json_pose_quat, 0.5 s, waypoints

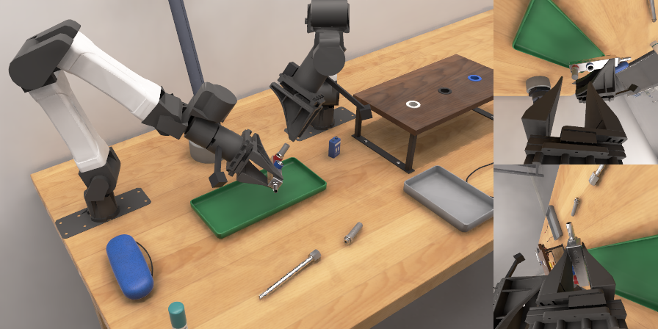R 301 -13 108, 53 64 -55, -16 -57 -81, 22. L 252 78 155, -17 -56 -81, 56 -73 39, 45. Camera 997 -481 767, -70 41 -59, 54 84 -5
{"right": {"position": [0.301, -0.013, 0.108], "rotation": [0.422, -0.859, 0.197, -0.212], "gripper": 0.022}, "left": {"position": [0.252, 0.078, 0.155], "rotation": [0.257, 0.917, 0.259, -0.163], "gripper": 0.045}}

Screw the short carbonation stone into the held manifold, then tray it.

{"right": {"position": [0.296, -0.016, 0.103], "rotation": [0.337, -0.881, 0.287, -0.169], "gripper": 0.012}, "left": {"position": [0.287, 0.115, 0.200], "rotation": [0.281, 0.869, 0.375, -0.157]}}
